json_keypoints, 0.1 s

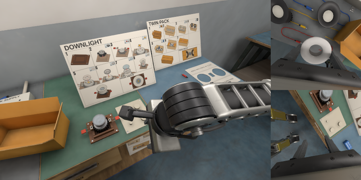R 284 -17 954, 21 19 -96, 95 19 25, 58. L 90 594 959, 6 5 -100, 67 -74 0, 91. Base. Head 6 46. Camera 120 9 1305, 69 7 -72, 11 -99 0
{"right": {"points": [258.1, -39.7, 1068.9, 246.5, -24.1, 944.3, 320.6, -9.1, 963.7]}, "left": {"points": [83.1, 587.5, 1078.4, 127.4, 552.6, 958.8, 52.9, 634.7, 958.7]}, "base": [0.0, 0.0, 0.000], "head": [0.106, 0.802]}

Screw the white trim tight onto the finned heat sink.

{"right": {"points": [258.2, -39.6, 1069.1, 246.7, -24.0, 944.4, 320.7, -9.0, 963.8]}, "left": {"points": [101.8, 572.7, 1122.4, 149.7, 543.1, 1003.7, 77.9, 622.2, 1003.2]}, "base": [-0.1, 0.0, 0.000], "head": [0.105, 0.802]}
